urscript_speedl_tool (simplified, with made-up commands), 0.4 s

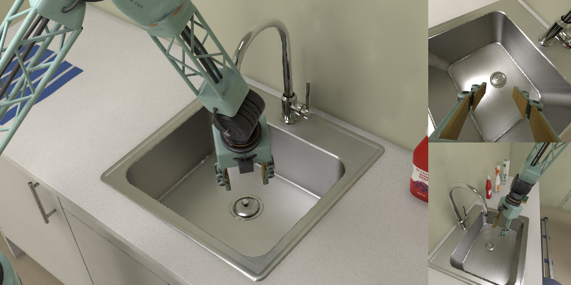R -75 1276 1198, -3 94 34, 99 -1 11, 80. Camera 2201, -8 69 72, 99 12 0

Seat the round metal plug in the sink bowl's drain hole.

speedl(in_tool([0.000, 0.000, -0.006, 0.00, 0.00, 0.01]), a=5)
rq_move(138)
